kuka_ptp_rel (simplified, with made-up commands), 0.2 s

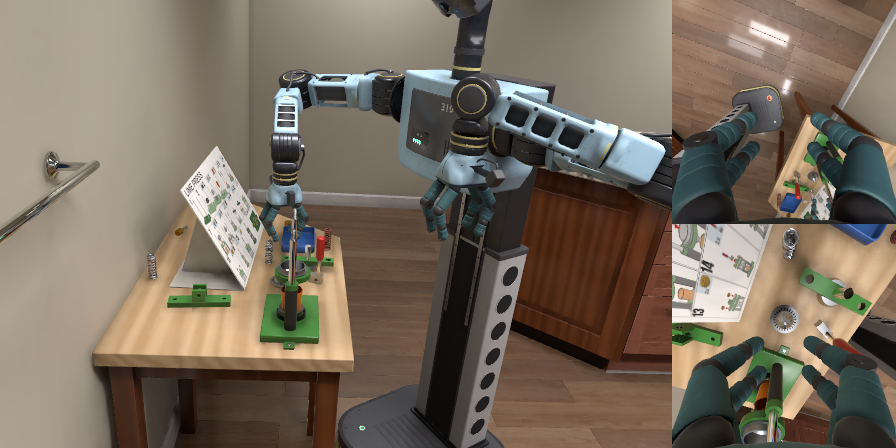R joints 85 62 -106 123 -103 75 68, 378 -220 915, -1 0 -100, -100 9 1, 40, tips 19 -28 131, 19 28 131, -19 28 131, -19 -28 131. L joints 84 85 -62 140 -73 104 46, 303 278 1116, -1 0 -100, 98 -18 -1, 54, tips 18 35 131, 19 -35 131, -19 -36 131, -19 35 131. Torso joints 758. Base. Camera 931 864 1455, -50 -77 -39, -85 52 6

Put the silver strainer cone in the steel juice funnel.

R: PTP_REL {A1 -3.90, A2 -1.50, A3 -2.58, A4 -3.41, A5 -4.42, A6 -5.01, A7 1.30}
R: GRIP(40.0)
L: PTP_REL {A1 -0.39, A2 0.27, A3 -0.33, A4 0.27, A5 -0.53, A6 -0.52, A7 -0.14}
SET_torso({t1 3.2})
